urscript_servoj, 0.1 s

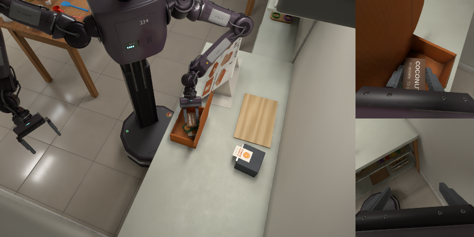R joints 34 131 -86 118 0 26 -100, 300 -519 1065, 57 22 -79, 30 -95 -5, 110. L joints 55 61 -124 123 30 -44 -115, 376 143 896, 65 -24 -72, -35 -94 0, 48. Torso joints 854. Base. Camera 949 -187 1996, -47 21 -86, 42 91 -1
servoj([0.5890, 2.2872, -1.5034, 2.0606, -0.0050, 0.4501, -1.7480]) # right
rq_move(0) # right
servoj([0.9572, 1.0585, -2.1703, 2.1393, 0.5166, -0.7724, -1.9989]) # left
rq_move(143) # left
set_torso([0.854])
set_base([0.000, 0.000, 0.0000])

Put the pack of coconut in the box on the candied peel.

servoj([0.9193, 1.0128, -2.1716, 2.0556, 0.5421, -0.7375, -1.9855]) # left
rq_move(153) # left
set_base([0.000, 0.000, -0.0004])
